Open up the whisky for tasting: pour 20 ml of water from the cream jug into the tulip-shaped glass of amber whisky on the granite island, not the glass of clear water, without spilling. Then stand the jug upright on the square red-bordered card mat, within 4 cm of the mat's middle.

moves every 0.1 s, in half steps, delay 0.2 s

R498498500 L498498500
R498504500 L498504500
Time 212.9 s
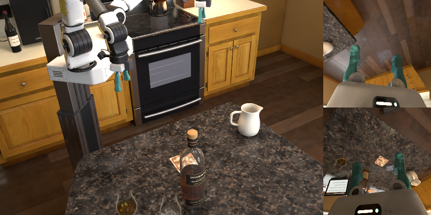C533 R450643516500600500528500596072e403552566 L535629653500600500528500596072e470588696

R498518500e500518498 L496518499e500518500
R498536502e500536500 L496534501e500536500
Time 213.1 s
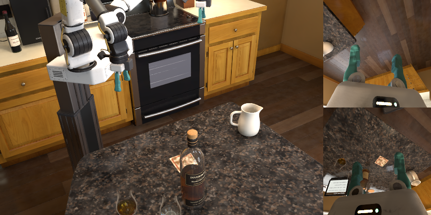C533 R450643516500600500528500596072e403552566 L535629653500600500528500596072e470588696

R498548502e500548498 L498548502e500548500
R498552500e503546496 L498550502e502550500
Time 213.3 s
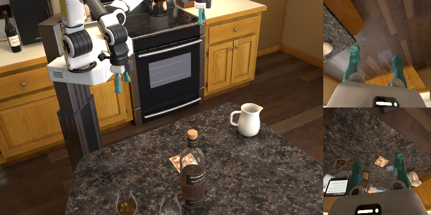C533 R450646516500600500528500596072e403553566 L535632653500600500528500596072e470590696

R496550499e503546496 L498548500e502548500
R496544499e500544500 L498542500e500544500
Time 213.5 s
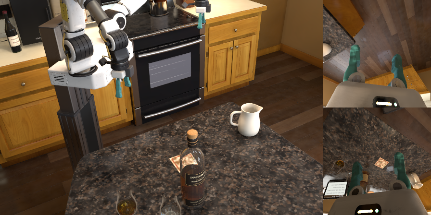C533 R450651516500600500528500596072e403557566 L535637653500600500528500596072e470594696

R496536499e498544502 L496536499e500542498
R498524502e495538505 L496524499e500534498
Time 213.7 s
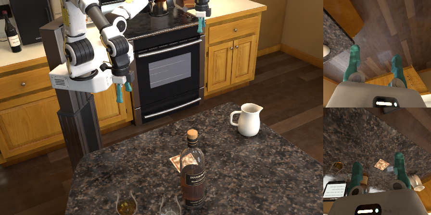C533 R450656516500600500528500596072e404562565 L535642653500600500528500596072e470599697

R498508502
R498500500
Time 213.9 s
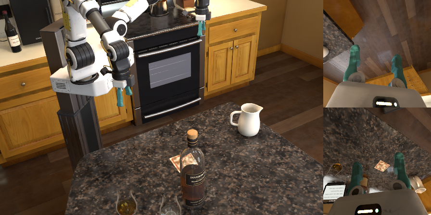C533 R449660516500600500528500596072e404567565 L535646653500600500528500596072e470604696

hold
hold
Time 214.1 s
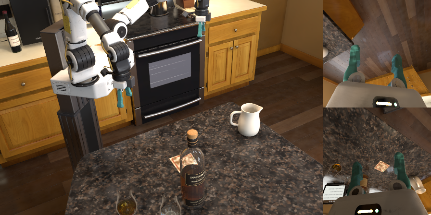C533 R450660516500600500528500596072e403569566 L535647653500600500528500596072e470606696

hold
R510502504499500496460
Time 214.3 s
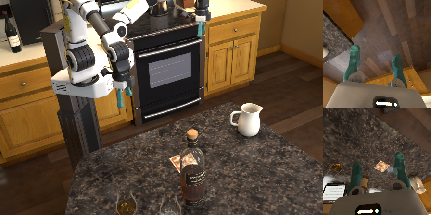C533 R449661516500600500528500596072e403569566 L535647653500600500528500596072e470606696

R525506508497498491460
R550512515495494485460 L498498502
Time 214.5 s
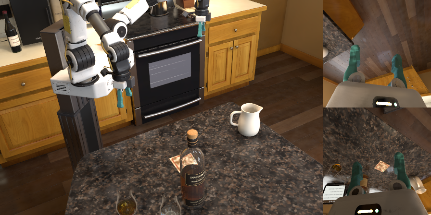C533 R450661516500600500528500596072e403569566 L535647653500600500528500596072e470606696

R571516523494492477460
R593520528493492470474
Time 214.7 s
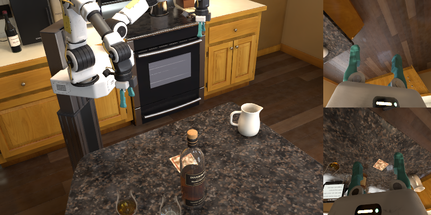C533 R453662517503600499528500596062e403569566 L535647653500600500528500596072e470606696

R602522532491490468500
R606522533490490466500
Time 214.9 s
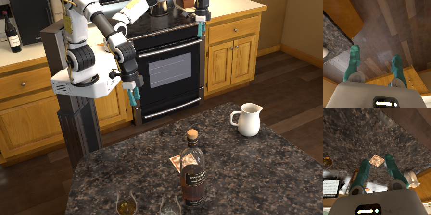C533 R461664520512599497525500597032e405569565 L535647653500600500528500596072e470606696

R608522533488490463500
R606522533490490464500
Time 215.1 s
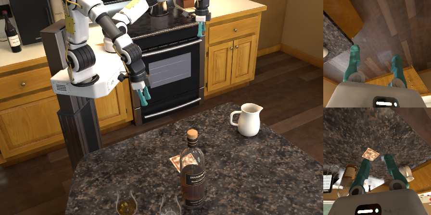C533 R472666523523597495521501598026e408570564 L535647653500600500528500596072e470606696

R606522533490490464500
R606520535490490464500
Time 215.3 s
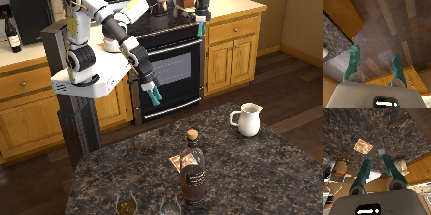C533 R484669526534594492518502598025e411571562 L535647653500600500528500596072e470606696

R608520535490490464500
R608520535490490464500
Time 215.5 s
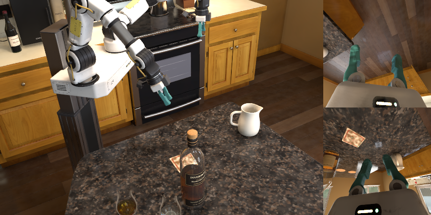C533 R494671530545589490515503599025e416572560 L535647653500600500528500596072e470606696

R608520533490488464500
R608518533490490464500
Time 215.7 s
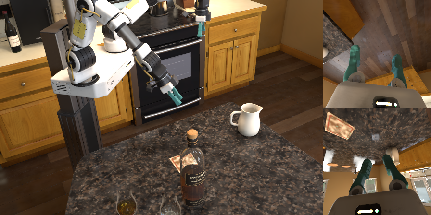C533 R505674533555583489512505599025e421575556 L535647653500600500528500596072e470606696

R606520533490490464500
R605526528491492468500
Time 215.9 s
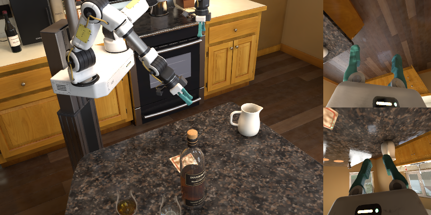C533 R517676537565575489509507599025e427579551 L535647653500600500528500596072e470606696

R602532522493492472500
R591536512493494481500
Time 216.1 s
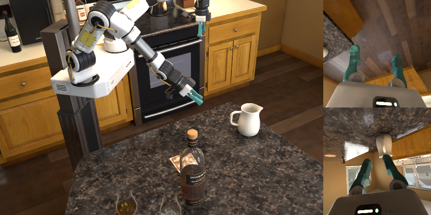C533 R528679540574567489506509599025e433585546 L535647653500600500528500596072e470606696

R579538504496496487500
R553530499
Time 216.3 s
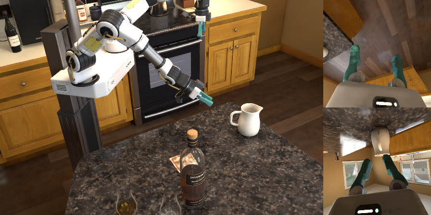C533 R538682542579560489505511599025e441593543 L535647653500600500528500596072e470606696

R531518497
R513506498
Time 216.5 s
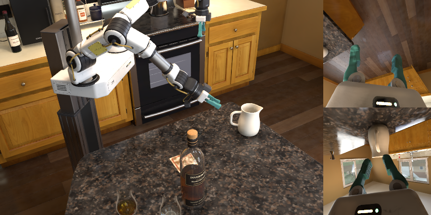C533 R546686542581558490504512599025e447600542 L536647653500600500528500596072e470606696

hold
hold
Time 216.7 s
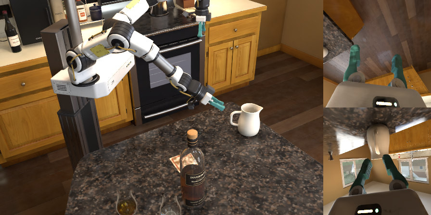C533 R549688542581558490504512599025e449604542 L535647653500600500528500596072e470606696

hold
R498500500
hold
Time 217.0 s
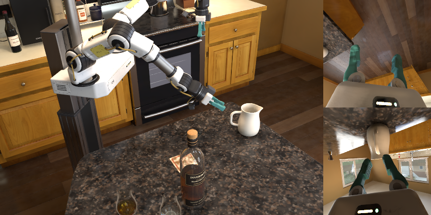C533 R549688542581557490504512599025e450604542 L535647653500600500528500596072e470606696

R496498499
hold
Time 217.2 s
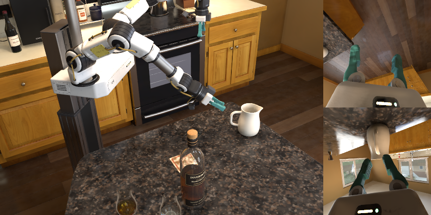C533 R549688542581557490504512599025e450604542 L535647653500600500528500596072e470606696

hold
hold
R504502499
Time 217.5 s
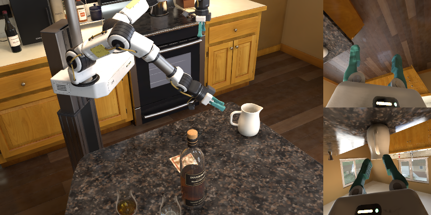C533 R549688542581557490504512599025e450604542 L535647653500600500528500596072e470606696

R511506498
R523516496
R534524494
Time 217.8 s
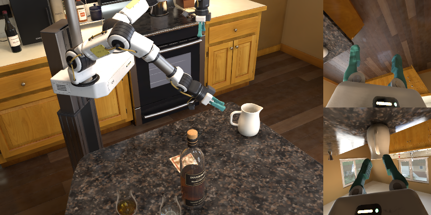C533 R549688542581557490504512599025e450605542 L535647653500600500528500596072e470606696

R544530493500500498500
R544530491500496498500
